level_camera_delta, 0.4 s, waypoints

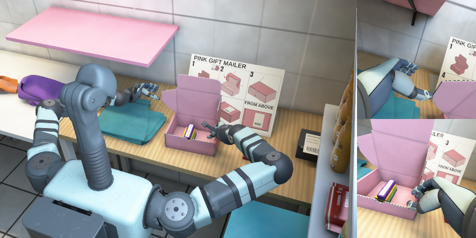R 104 1003 1061, -52 80 31, 50 -1 87, 17, tips 13 25 104, 18 54 105, 3 55 105, -11 56 102. L -122 965 1301, 89 43 12, 14 0 -99, 66, tips 13 0 104, 18 -79 106, 3 -79 105, -10 -79 102. Base. Camera 1920, -2 65 76, 100 3 0

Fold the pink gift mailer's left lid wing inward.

R433506502491482485501t499499500i500501500m500499500r500500500 L507496525500494493499t500499500i500501500m500500500r500501500 B500500500
